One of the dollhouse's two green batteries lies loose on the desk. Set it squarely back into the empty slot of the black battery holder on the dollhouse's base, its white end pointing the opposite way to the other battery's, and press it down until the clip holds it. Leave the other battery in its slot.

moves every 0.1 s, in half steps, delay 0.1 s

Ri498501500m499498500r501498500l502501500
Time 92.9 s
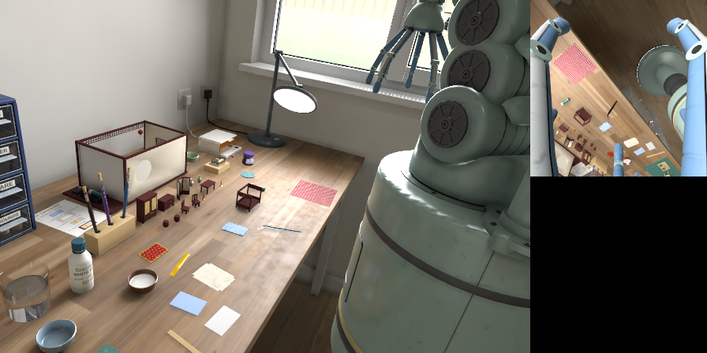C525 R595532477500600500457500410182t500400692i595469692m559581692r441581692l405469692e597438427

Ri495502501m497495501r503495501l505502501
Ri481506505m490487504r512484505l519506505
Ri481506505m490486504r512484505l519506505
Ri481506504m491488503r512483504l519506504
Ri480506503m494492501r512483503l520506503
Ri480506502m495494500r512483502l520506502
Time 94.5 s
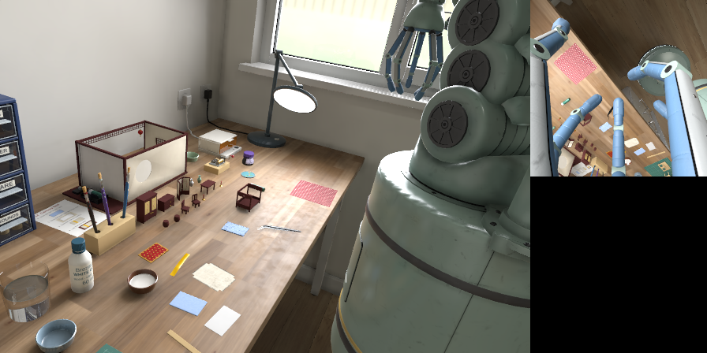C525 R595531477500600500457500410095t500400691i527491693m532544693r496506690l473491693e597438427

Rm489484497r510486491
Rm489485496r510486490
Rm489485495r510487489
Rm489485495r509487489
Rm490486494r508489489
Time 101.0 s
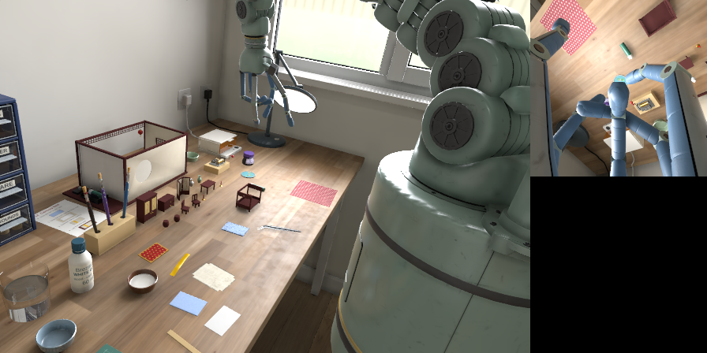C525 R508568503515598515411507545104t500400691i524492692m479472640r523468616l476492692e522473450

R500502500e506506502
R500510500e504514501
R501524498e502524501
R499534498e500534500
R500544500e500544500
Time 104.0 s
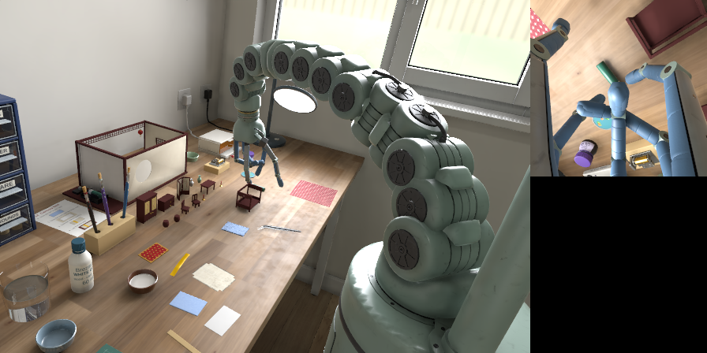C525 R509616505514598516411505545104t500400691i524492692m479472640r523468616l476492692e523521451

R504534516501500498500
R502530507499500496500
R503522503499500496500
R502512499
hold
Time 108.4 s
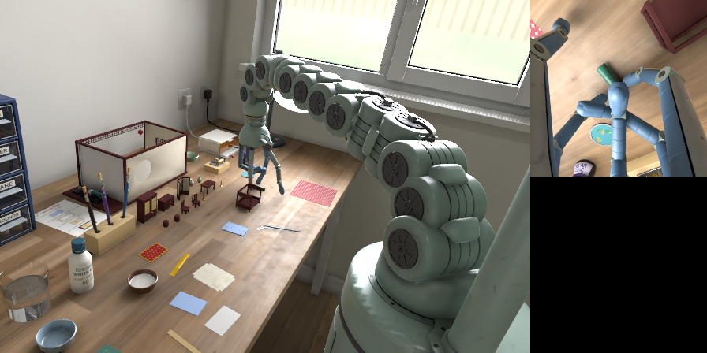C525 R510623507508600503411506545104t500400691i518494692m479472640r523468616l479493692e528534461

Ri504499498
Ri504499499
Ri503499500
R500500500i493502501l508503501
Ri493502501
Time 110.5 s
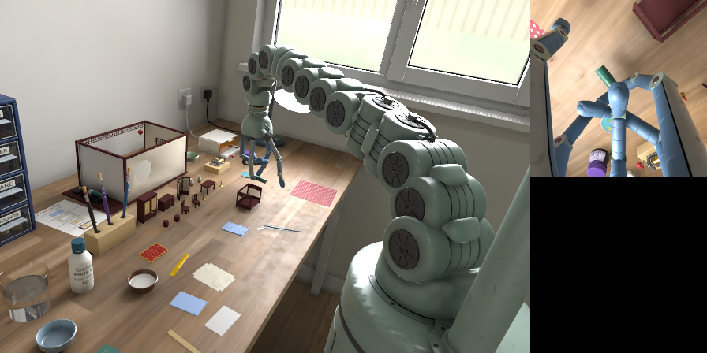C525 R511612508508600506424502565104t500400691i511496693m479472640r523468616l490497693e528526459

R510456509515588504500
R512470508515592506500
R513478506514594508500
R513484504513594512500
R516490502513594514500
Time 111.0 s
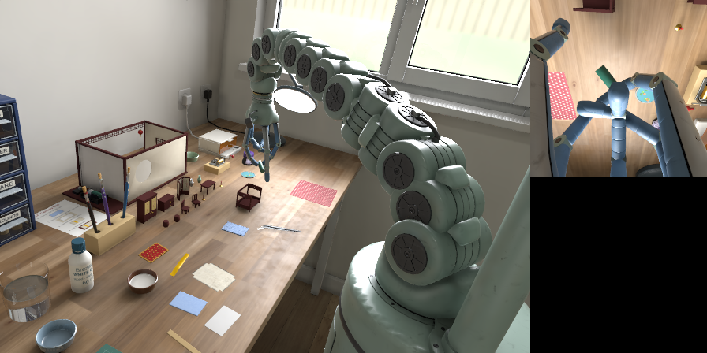C525 R514604511508599512496488599104t500400691i511496693m479472640r523468616l490497693e529517454

R516498501510594515500
R514500502508594515500
R515504500506594514500e513492499
R514508496504596516500
R514512496501596517500
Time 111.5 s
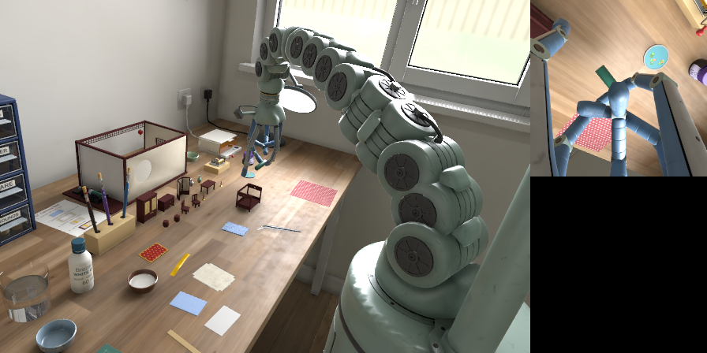C525 R518605511506599513573487567104t500400691i511496693m479472640r523468616l490497693e532514453

R510516494497594518500
R510520494495590517500
R509526492494586515500
R506532493494578513500
R505538495493572510500
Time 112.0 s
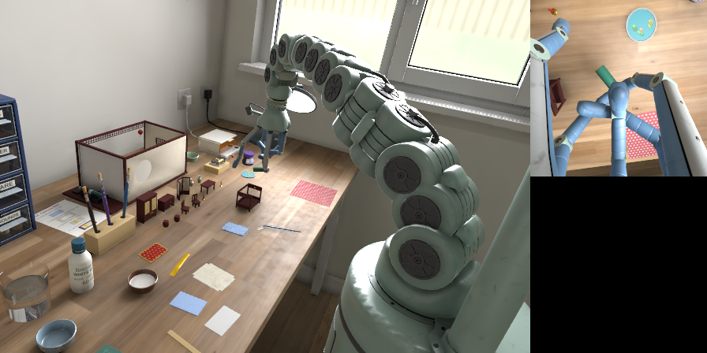C525 R520611509499600507600501495104t500400691i511496693m479472640r523468616l490497693e535520455

R504548495491564510500
R502556494491554508500
R501546496497532503500
R500532500499514502500
R498514499
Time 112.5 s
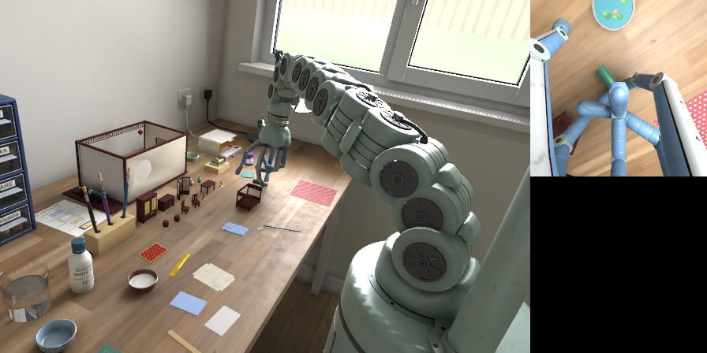C525 R520622507495600503590506457104t500400691i511496693m479472640r523468616l490497693e534529456

R500506500500500500500
Ri498501499l501500500
Ri498501498
Ri497501497l501500499
Ri507498498l493498498
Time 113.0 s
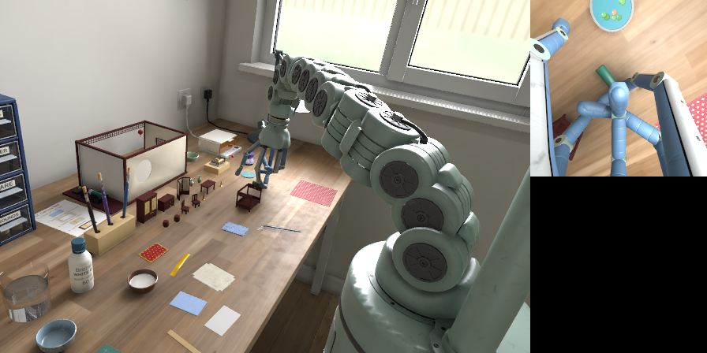C525 R520623508495600503590506457104t500400691i511497691m479472640r523468616l489497693e534530456

Ri507498498l493498498
Ri509497499l493498498
Ri508497501l492497500
Ri505498502l495498501
Ri502499501
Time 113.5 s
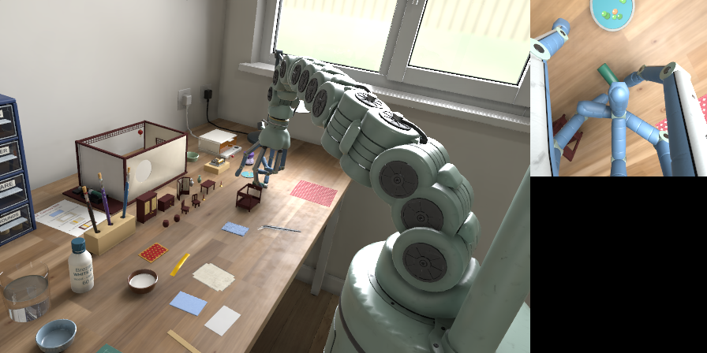C525 R520623507495600503590506457104t500400691i522493691m479472640r523468616l478493690e534530456

Ri500500501l500500501
Ri499500500
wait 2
R502500501501500504500
R504500501503500511500
R507500498508500517500
R507502498510500522500
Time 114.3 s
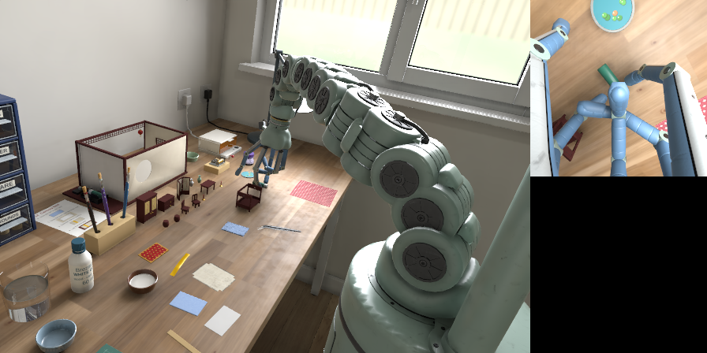C525 R521623507490599504590511457104t500400691i522493691m479472640r523468616l478493691e539527455

R505500497512498524500
R508502500511498526500
R509502498509498526500
R507506498510500524500
R504506499509500519500
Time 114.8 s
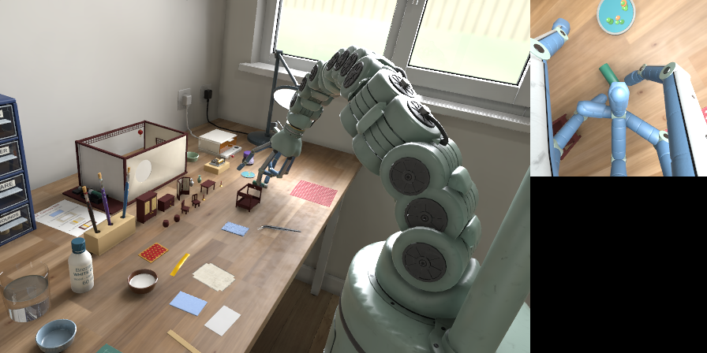C525 R521623508469594514585534460104t500400691i522493691m479472640r523468616l478493691e557523452

R503506497506500514500
hold
hold
hold
Ri491503501l508503501
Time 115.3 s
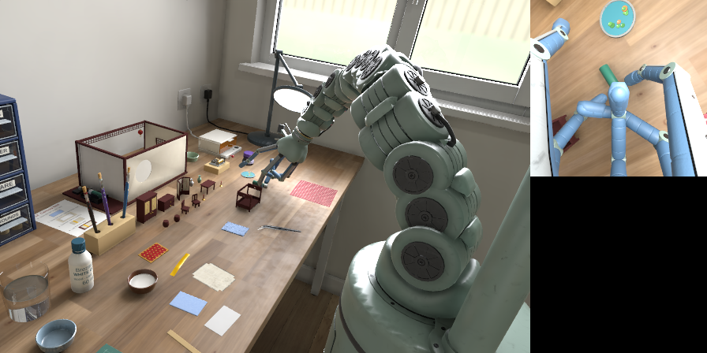C525 R521624508462591518582542462104t500400691i522493691m479472640r523468616l478493691e562523452

Ri492502501
Ri491503500l509503500
Ri493502499l508502499
hold
Ri494502499l506502499
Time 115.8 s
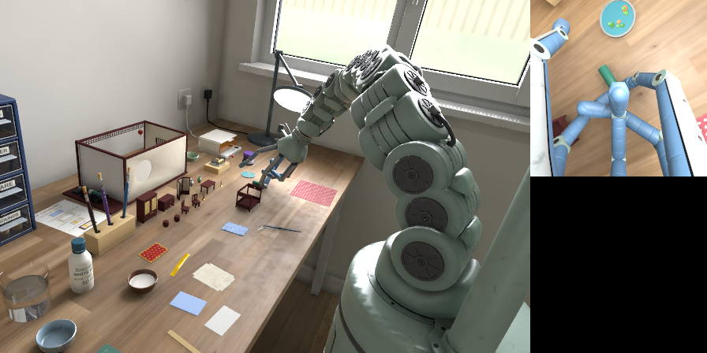C525 R521624508462591518582542462104t500400691i512496692m479472640r523468616l488496692e562523452

R500502500i491503498l509503497
Ri488504497l511504496
Ri486505495l514504494
Ri485505494l516505493
Ri484505492l517506492
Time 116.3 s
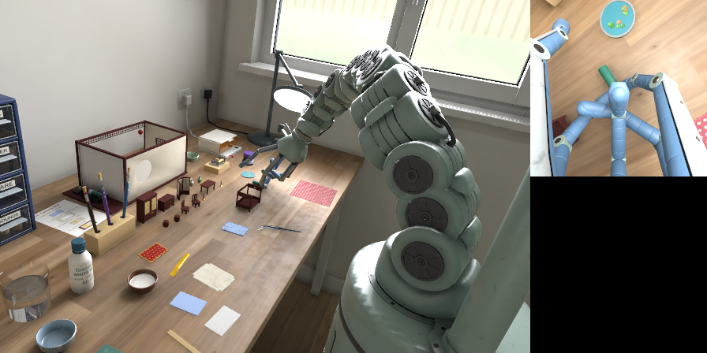C525 R521624508462591518582542462104t500400691i511497693m479472640r523468616l489496693e562523452

hold
hold
Re503496505
Re507488512
hold
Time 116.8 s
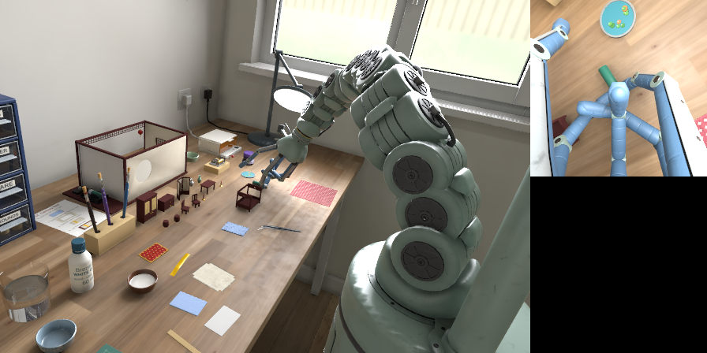C525 R521624508462591518582542462104t500400691i511496692m479472640r523468616l490497692e563522453

Re504488514
hold
Re502488513
hold
Re501490511
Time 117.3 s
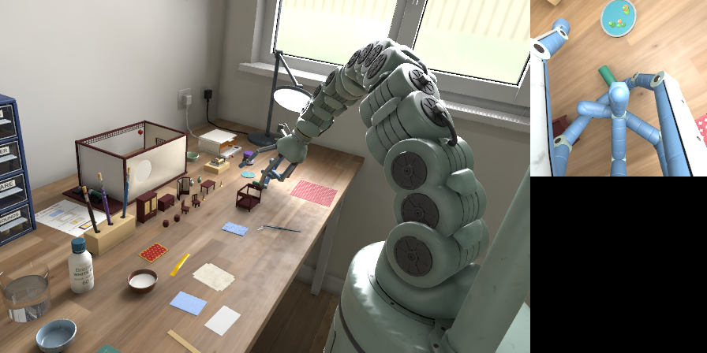C525 R521624508462591518582542462104t500400691i511496692m479472640r523468616l490497692e563519455

hold
hold
hold
hold
Re485480515
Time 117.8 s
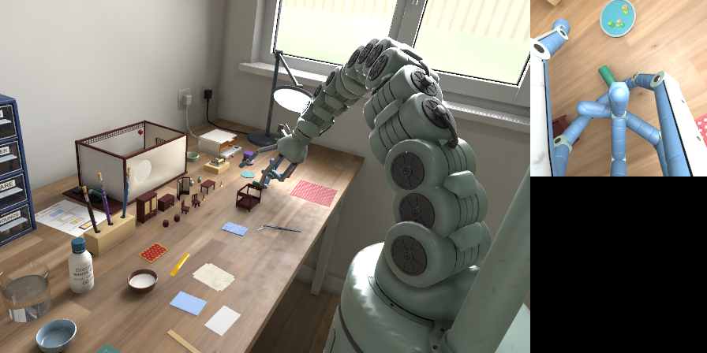C525 R521624508462591518582542462104t500400691i511496692m479472640r523468616l490497692e564520455

Re483480516
Re481478515
Re477478514
Re473478513
Re471478513
Re468480512
Re466480509
Re463482506
Re462486504
Re460488501
R500488500501498504500
R498470501504498509500
R490446497506498514500
R478430490509498519500
R460430478510498522500
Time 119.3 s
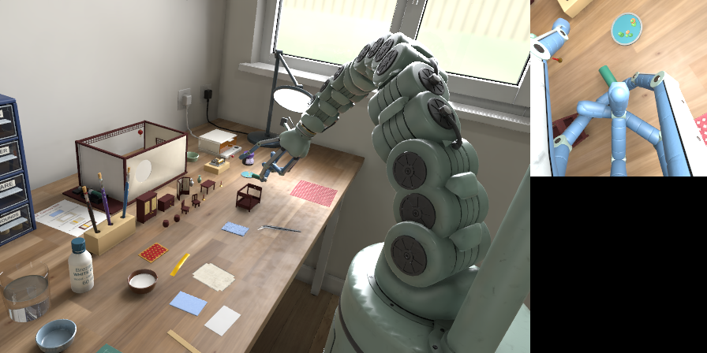C525 R518614507453586521579551465104t500400691i511496692m479472640r523468616l490497692e569515451

R441438465509502521500
R422454451507504519500
R413460446508508517500e380430453
R410468443506508516500e369434450
R405482438508514517500
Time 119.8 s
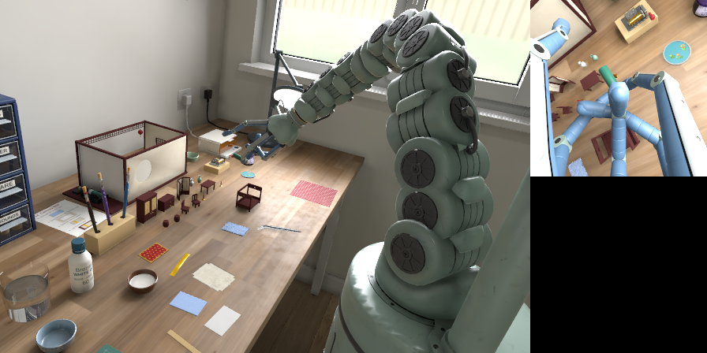C525 R499598497441577525570564469104t500400691i511496692m479472640r523468616l490497692e566503443

R396492433512520516500
R401490432511522512500
R413488432507516504500e462496450
R430484447504506501500e485504471
R445482468504502501500e501514488
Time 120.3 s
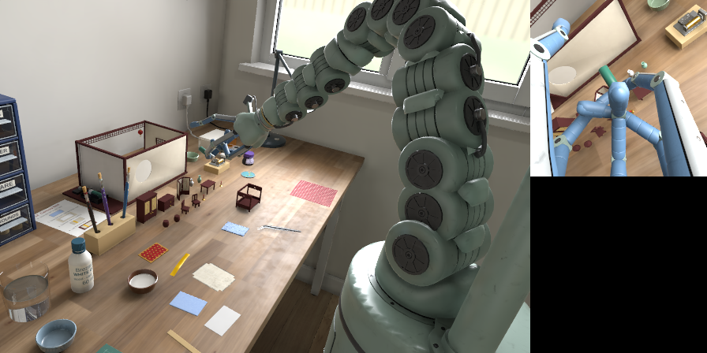C525 R476593483438569537561572467104t500400691i511496692m479472640r523468616l490497692e553500432

R445484468504500499500e504524493
R432482460505500495500
R415478449505500491500
R403476445506500485500
R401472447509500484500
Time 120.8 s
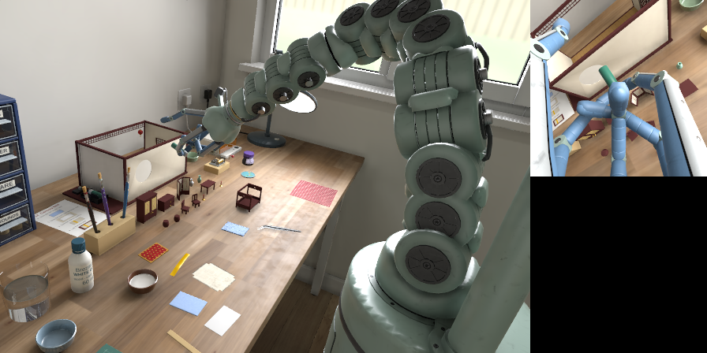C525 R457589472442572539566569470104t500400691i511496692m479472640r523468616l490497692e541500425

R399470446509498482500
R397472444508496479500
R396480448508498477500
R400490451508500477500
R408512459508500477500
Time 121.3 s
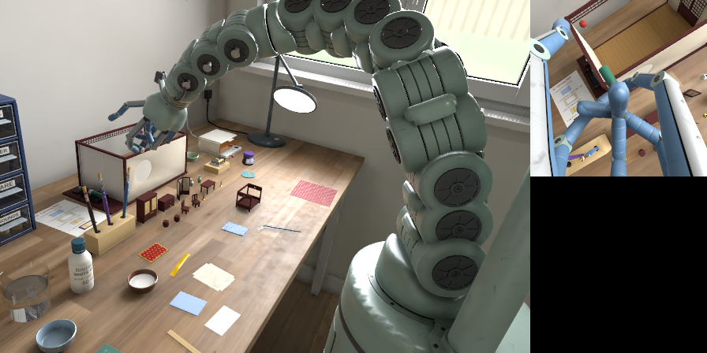C525 R433585458456580542579556475104t500400691i511496692m479472640r523468616l490497692e512501408

R419530471510502478500
R430552482512504479500
R444568492510506478500
R458570503509506482500
R472560504508504488500
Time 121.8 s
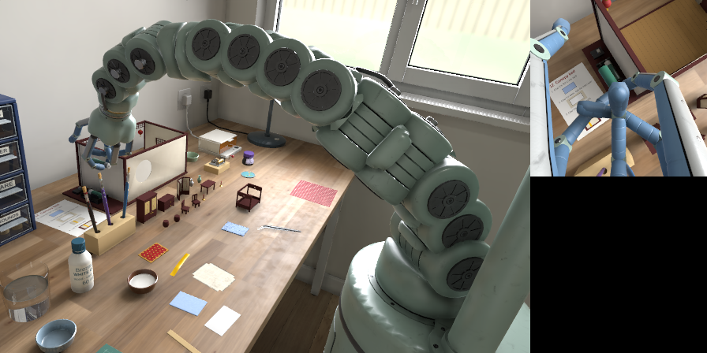C525 R417598453474584547588541475104t500400691i511496692m479472640r523468616l490497692e483519392

R487538502
R493518502
R499502504
hold
hold
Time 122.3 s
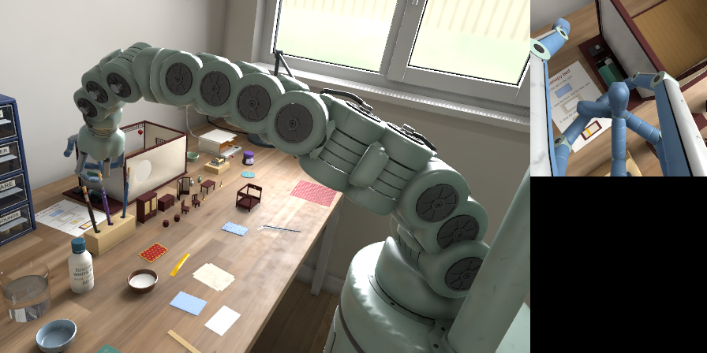C525 R415603454476584549588540476104t500400691i511496692m479472640r523468616l490497692e479525391

hold
R499502502
R495516505501502498500
R491532508
R488546511501502498500
R488550513500502500500
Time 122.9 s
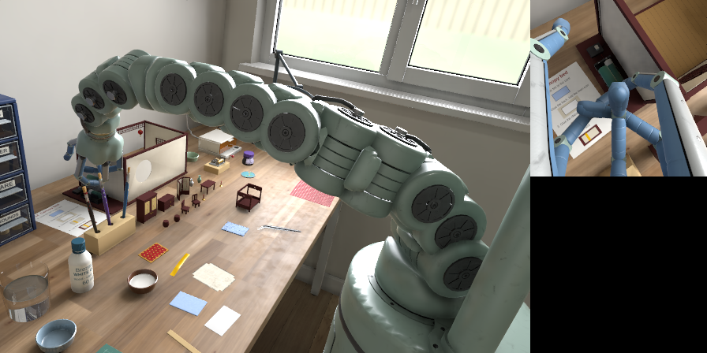C525 R414609455478584549589539474104t500400691i511496692m479472640r523468616l490497692e476531391

R484548514500502500500
R484540514500502500500
R480526511
R485520510e492534512
R488510505e493516509
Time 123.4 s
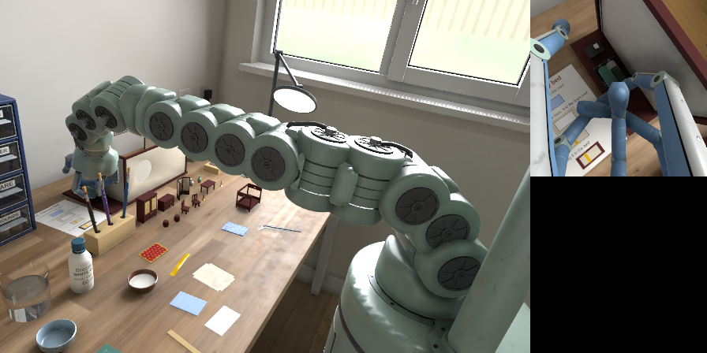C525 R409618459478584550588538473104t500400691i511496692m479472640r523468616l490497692e472544394

Re499504504
R500500500
hold
hold
R501504498
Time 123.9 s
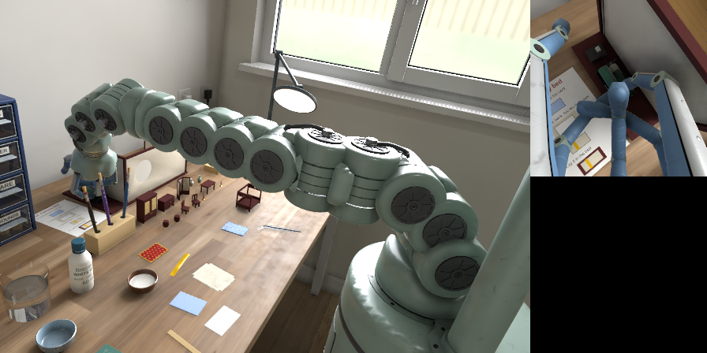C525 R409618459478584550588539473104t500400691i511496692m479472640r523468616l490497692e472545395

R501506498500502500500
R501506498
hold
hold
Ri506498500l494498500
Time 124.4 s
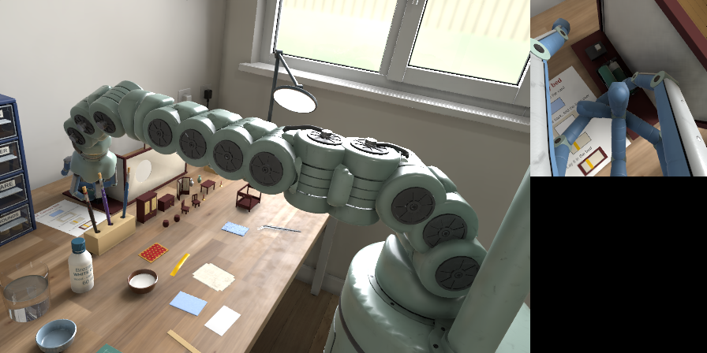C525 R409619459479584550588539472104t500400691i511496692m479472640r523468616l490497692e471546394

Ri509497500l491497500
Ri509497499l492497499
Ri505499500l496499500
Ri499500500l502500500
Ri497501500
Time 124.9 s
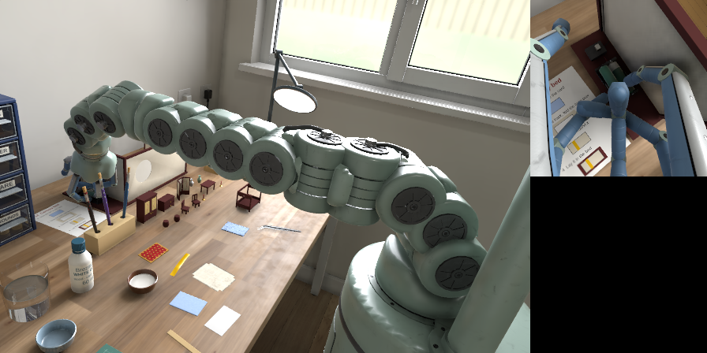C525 R409619459479584550588539473104t500400691i520494692m479472640r523468616l482494691e471546394

Rl503501500
hold
hold
R499490502500496500500
R499480502501494498500
R499478504502492499500
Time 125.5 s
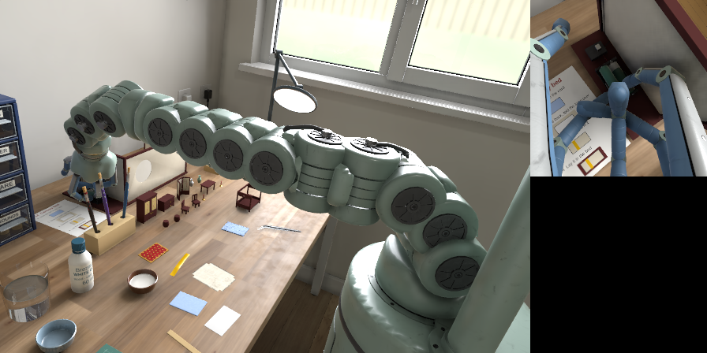C525 R409618459478584550589538474104t500400691i517494691m479472640r523468616l485495691e472543395

R495482503502490499500
R495488505502490499500
R493494504502492499500
R495498503
hold
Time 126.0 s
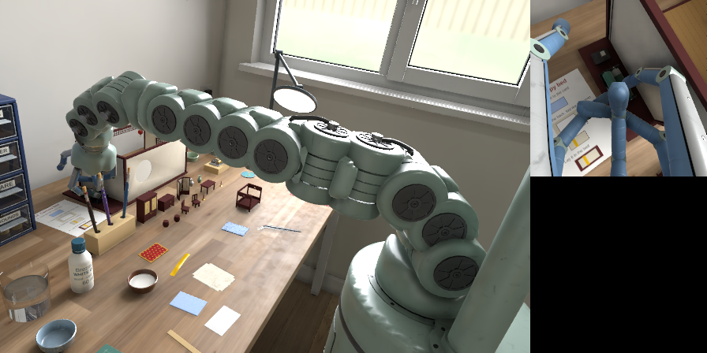C525 R408615459476583550591537482104t500400691i517494691m479472640r523468616l485495691e472541396

hold
R500500500
hold
Ri492503500l509503500
hold
Ri491503500
hold
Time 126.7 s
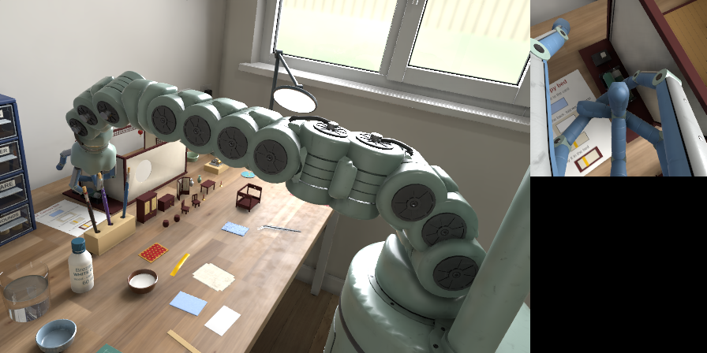C525 R408615460476583550591537482104t500400691i511496692m479472640r523468616l492497692e472541396

hold
hold
hold
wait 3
R498506506
R495510511499498502500
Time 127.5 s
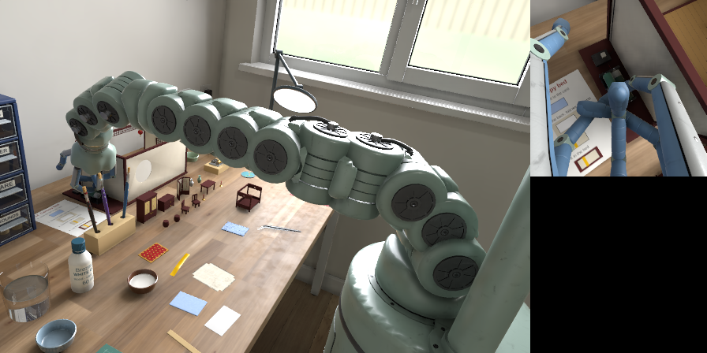C525 R408615460476583550591537482104t500400691i506498692m479472640r523468616l494498691e472542396

R495514511
R496512505
R498516501
R498518499l496499502
R500522500l493498504
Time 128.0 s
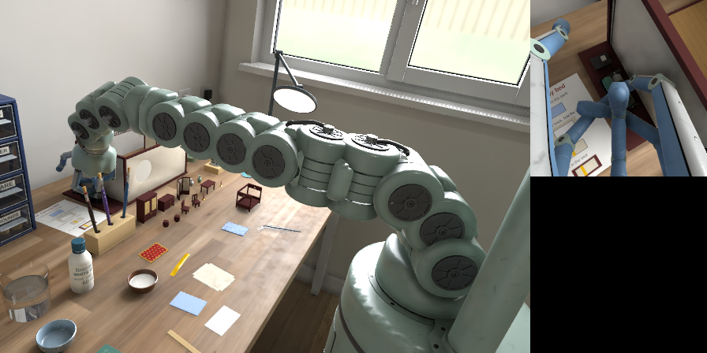C525 R407618461474583549590539482104t500400691i508497692m479472640r523468616l498499689e472544398

R501526502501500498500l491497505
R501530502l488496506
R503534503l485495506
R505534505l483494507
Rl483494507
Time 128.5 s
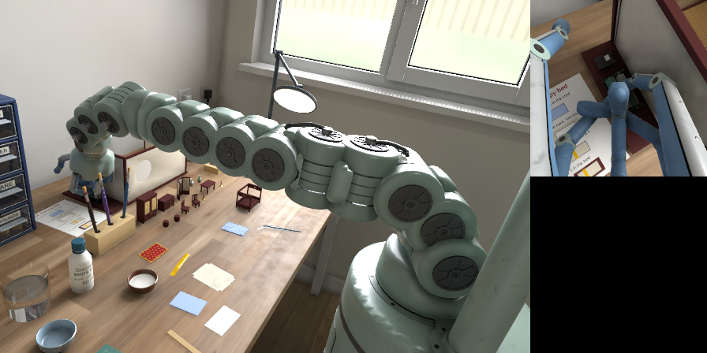C525 R405619461473582550590540483104t500400691i510497693m479472640r523468616l503501684e472546397

hold
Rl484495507
Rl486495507
Rl488496506
R510528503l492497505
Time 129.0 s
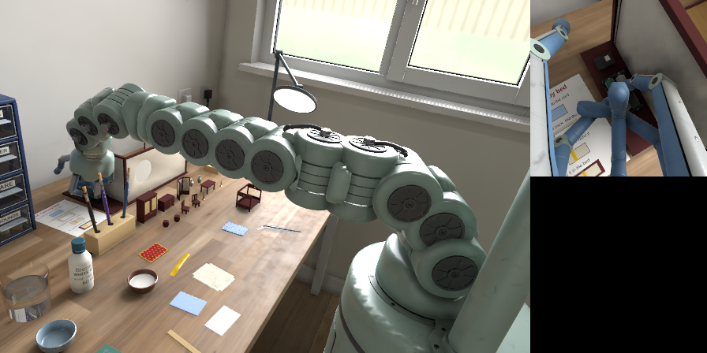C525 R405619461473582550590540483104t500400691i509497693m479472640r523468616l501500683e472547397

R510530503l495498505
R510532503l498499504
R512534503i497501499l500500503
R513534506i494502497l501500503
Ri490503496
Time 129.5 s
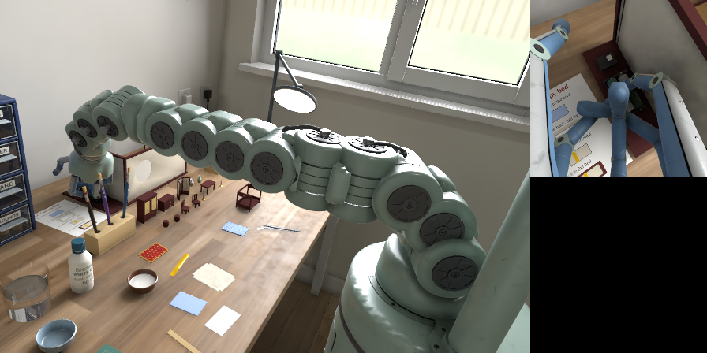C525 R405620461473582550590540484104t500400691i510497693m479472640r523468616l506502680e471548397

Ri486504494
Ri485505495l494498505
Rl491497506
R513532504l487496507
R513538504l485495508
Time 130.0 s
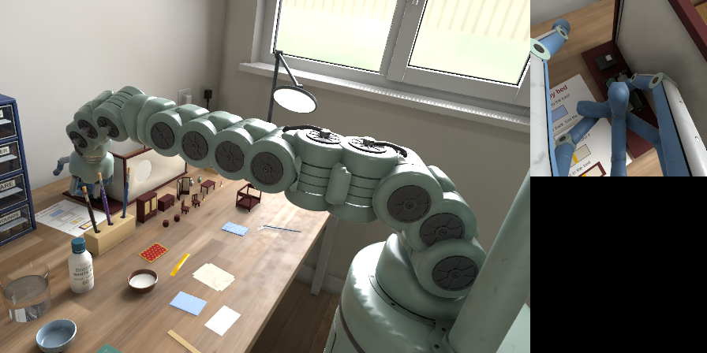C525 R405620461473582551590540484104t500400691i509497692m479472640r523468616l508503680e471548397

R513542504l484495508
Ri487504496l484495508
Ri488504497l484495508
Ri489504498
hold
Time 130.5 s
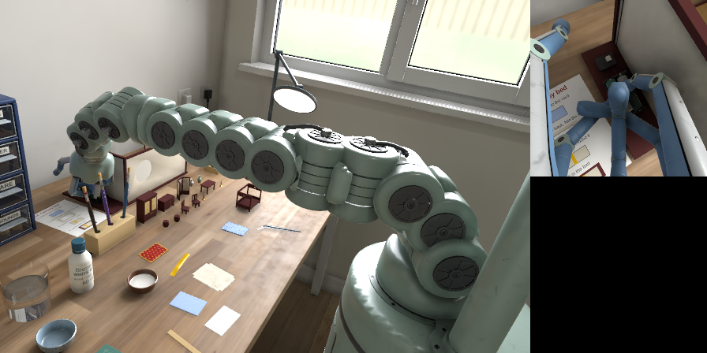C525 R405621462472581551590541484104t500400691i508497691m479472640r523468616l507502679e472547397

Ri490503499
hold
R512534501i489503498l486495507
R512522501
R514508502i488504497l487496507
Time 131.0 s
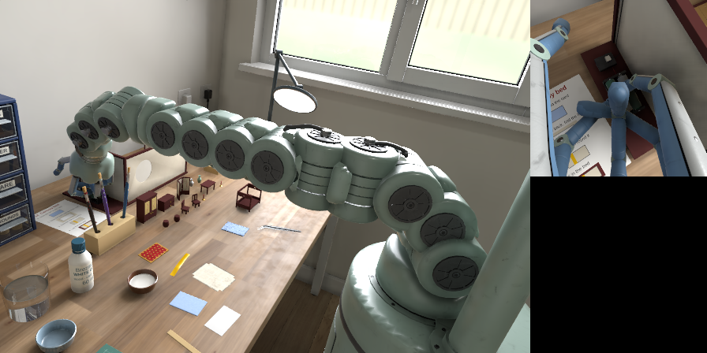C525 R405620462473582551590540484104t500400691i507498693m479472640r523468616l504501680e472547397

R512494501i488504495l491497506
R513480498i489504494l496499504
R513470491i496501496l504501502
R516466488i501500499l504501502
R518472487i502499500l502501502
